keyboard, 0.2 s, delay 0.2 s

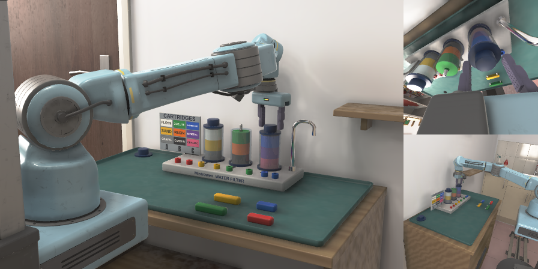R 171 283 1421, 1 100 1, 72 0 -69, 52. Base. Camera 445, 0 22 98, 100 0 0

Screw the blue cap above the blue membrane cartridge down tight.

> f2 s8 q18
